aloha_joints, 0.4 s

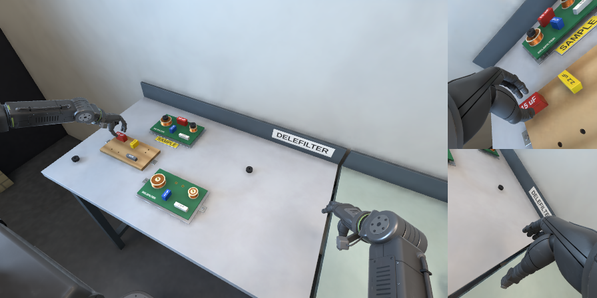R joints 115 79 -118 81 117 -56 -37, 524 -473 152, 0 0 -100, 86 50 0, 81, tips 13 -10 103, 18 89 104, 3 90 105, -11 90 102, -24 88 86. L joints 101 63 -122 84 78 -35 31, 600 401 57, 0 0 -100, -100 0 0, 27, tips 13 -19 104, 20 -58 105, 5 -59 105, -8 -33 55, -18 -33 50. Torso joints 699. Base. Camera 144 -328 731, 62 30 -72, 46 -89 2
[1.771, 1.095, -2.135, 1.467, 1.365, -0.604, 0.549, 0.33, 0.013, -0.019, 0.104, 0.020, -0.058, 0.105, 0.005, -0.059, 0.105, -0.008, -0.033, 0.055, -0.018, -0.033, 0.050, 2.008, 1.375, -2.066, 1.406, 2.036, -0.971, -0.643, 1.00, 0.013, -0.010, 0.103, 0.018, 0.089, 0.104, 0.003, 0.090, 0.105, -0.011, 0.090, 0.102, -0.024, 0.088, 0.086, 0.699, 0.000, 0.000, 0.000]

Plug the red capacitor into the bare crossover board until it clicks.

[1.703, 1.085, -2.114, 1.445, 1.327, -0.563, 0.574, 0.20, 0.013, -0.024, 0.104, 0.020, -0.052, 0.105, 0.005, -0.052, 0.105, -0.009, -0.033, 0.055, -0.018, -0.033, 0.050, 2.008, 1.375, -2.066, 1.406, 2.035, -0.971, -0.642, 1.00, 0.013, -0.010, 0.103, 0.018, 0.089, 0.104, 0.003, 0.090, 0.105, -0.011, 0.090, 0.102, -0.024, 0.088, 0.086, 0.699, 0.000, 0.000, 0.000]
